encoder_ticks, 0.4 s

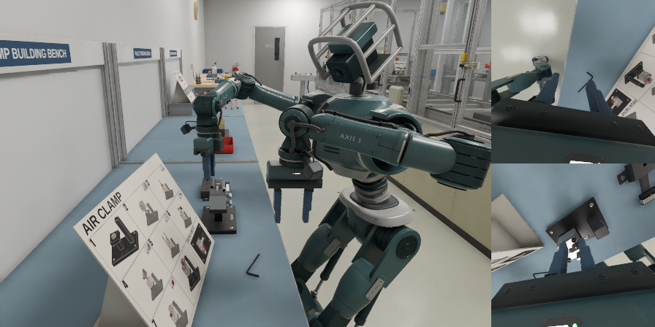R joints 113 11 -110 76 -64 82 92, 499 -19 162, -1 0 -100, -54 -84 0, 21. L joints 118 76 -104 114 101 -99 -64, 382 358 181, 1 0 -100, 98 -21 1, 50. Torso joints 337. Base. Camera 661 1001 517, -25 -92 -30, -97 26 0
3332,2171,800,2918,1325,2978,3099,21,3394,2909,868,3341,3202,916,1316,50,337,0,0,2048

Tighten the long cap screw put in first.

3306,2171,872,2912,1277,3038,2593,21,3394,2909,868,3341,3202,916,1316,50,337,0,0,2048
